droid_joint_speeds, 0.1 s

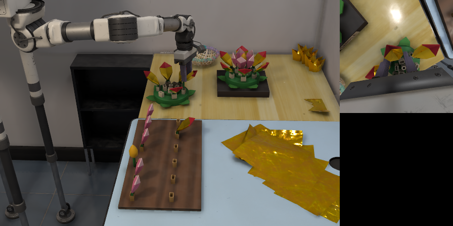R joints 13 100 -107 87 96 -77 90, 754 249 99, 6 -9 -99, -31 -95 7, 38. Torso joints 610. Base. Camera 999 -1337 942, -17 83 -54, 98 18 -3

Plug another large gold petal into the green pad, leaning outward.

[0.00, -0.04, -0.02, 0.02, -0.05, 0.03, 0.03, 0.66, 0.000, 0.000, 0.000, 0.00]
